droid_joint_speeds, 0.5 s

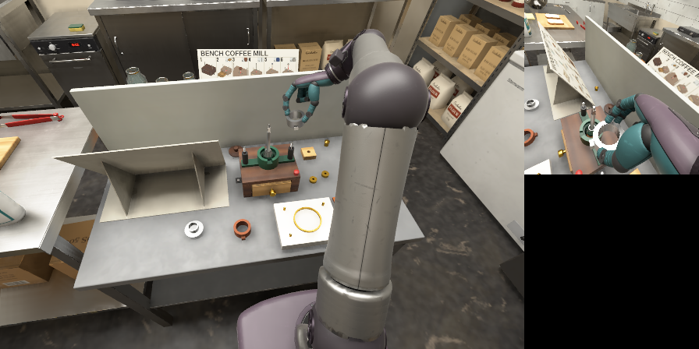R joints 15 37 -11 65 49 86 -65, 592 -49 1041, -29 30 -91, 73 68 -1, 42, tips 15 17 124, 24 71 125, 6 78 126, -10 43 56, -22 41 51. Torso joints 601. Base. Head -9 50. Camera 19 141 1482, 63 -10 -77, -15 -99 0

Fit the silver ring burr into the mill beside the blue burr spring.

[-0.21, 0.11, 0.04, -0.02, -0.01, -0.04, -0.08, 0.72, 0.000, 0.000, 0.000, 0.000, 0.000, 0.000, 0.000, 0.000, 0.000, 0.000, 0.000, 0.000, 0.000, 0.000, 0.000, 0.000, 0.000, 0.000, 0.000, 0.00, 0.00]
